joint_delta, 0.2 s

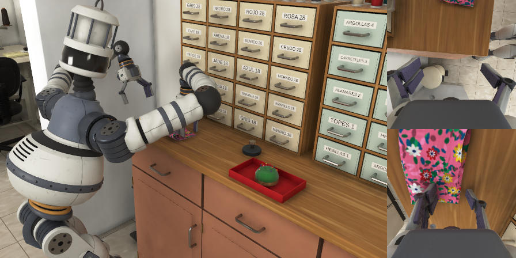R joints 135 28 83 94 -70 -92 -21, 433 -98 879, -1 0 -100, 100 -6 -1, 64. L joints 125 59 104 104 -63 -91 -35, 410 196 930, 4 -42 -91, -100 -9 0, 120. Torso joints 370. Camera -454 -1087 1462, 62 67 -40, 73 -68 0

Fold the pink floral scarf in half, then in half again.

R498494496481495502487499 L500500500499500500500500
